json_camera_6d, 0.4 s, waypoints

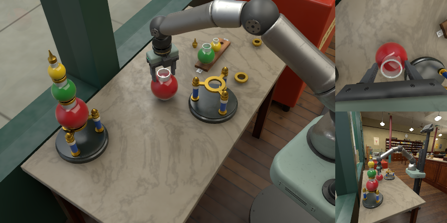R -15 -141 1367, 3 64 77, 90 -35 26, 70. Base. Camera 1085, -3 -64 -77
{"arm": {"position": [-0.015, -0.141, 1.367], "rotation": [-0.438, -0.681, 0.587, 0.898, -0.354, 0.260], "gripper": 0.070}, "base": [0.000, 0.000, 0.000]}

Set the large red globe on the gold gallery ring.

{"arm": {"position": [-0.015, -0.141, 1.367], "rotation": [-0.439, -0.687, 0.579, 0.898, -0.354, 0.260], "gripper": 0.022}, "base": [0.000, 0.000, 0.000]}
